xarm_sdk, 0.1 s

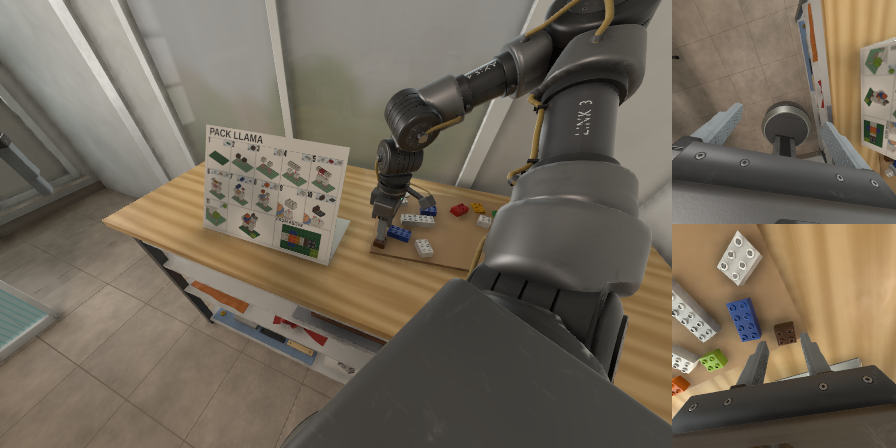R 366 -423 70, 0 -1 -100, -38 93 -1, 45. L 609 170 302, 0 0 -100, 0 -100 0, 110. Base. Head -39 43. Camera 115 -52 488, 57 -46 -68, -63 -78 0
right.set_servo_cartesian([366.1, -423.1, 70.2, -179.6, -0.2, -157.8])
right.set_gripper_position(344)
left.set_servo_cartesian([609.2, 170.0, 301.7, 179.9, -0.2, 0.0])
left.set_gripper_position(850)
base.move(0.0, 0.0, 0.0)
head.move(-39.1, 43.0)

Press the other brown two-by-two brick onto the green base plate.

right.set_servo_cartesian([367.7, -420.4, 69.8, -179.8, 0.2, -157.9])
left.set_servo_cartesian([608.4, 169.0, 302.3, 179.9, -0.2, 0.0])
head.move(-39.0, 43.0)
